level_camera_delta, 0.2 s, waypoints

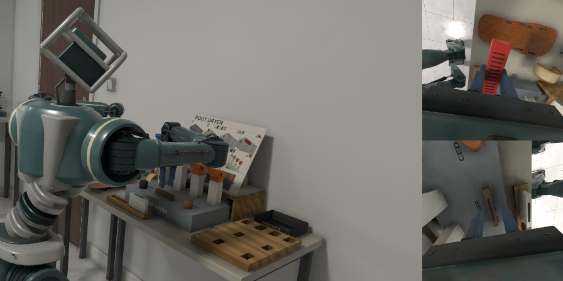R -125 415 1429, 0 100 -1, -69 -1 -72, 34. L -380 382 1602, 0 100 0, 69 0 73, 27. Base. Camera 538, 2 16 99, 99 -11 0

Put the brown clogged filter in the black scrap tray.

R497505506501500500500 L493499506500500500473 B500500500
